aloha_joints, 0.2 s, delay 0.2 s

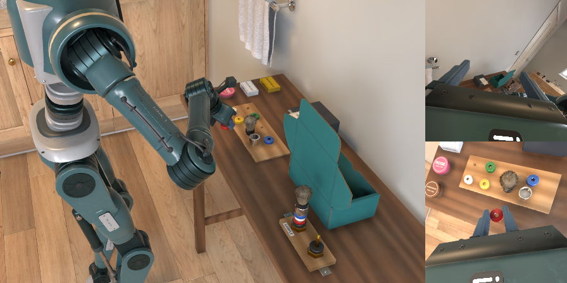R joints 34 45 -68 122 -156 65 46, 413 -105 72, 50 27 -82, 47 -88 -1, 28. L joints 0 75 33 136 -70 38 8, 388 209 520, 65 -76 -7, -73 -64 23, 110. Torso joints 481. Base. Camera -71 -1198 962, 29 72 -63, 93 -38 -1
[-0.004, 1.306, 0.576, 2.379, -1.225, 0.655, 0.146, 1.00, 0.594, 0.791, -1.186, 2.131, -2.716, 1.141, 0.800, 0.26, 0.481, 0.000, 0.000, 0.000]

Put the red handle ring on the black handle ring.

[-0.005, 1.307, 0.576, 2.378, -1.225, 0.654, 0.147, 1.00, 0.457, 1.161, -1.116, 2.315, -2.717, 0.976, 0.881, 0.01, 0.481, 0.000, 0.000, 0.000]
